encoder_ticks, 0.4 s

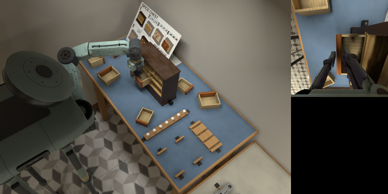R joints -77 109 78 109 -112 -95 55, 648 143 122, 0 1 -100, 100 0 0, 22. Torso joints 599. Base. Camera 98 -714 1339, 34 47 -82, 81 -59 0
1175,3291,2930,3284,773,964,2676,22,599,0,0,2048

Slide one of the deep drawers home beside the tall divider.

1111,3302,2854,3337,769,982,2666,22,598,0,0,2048
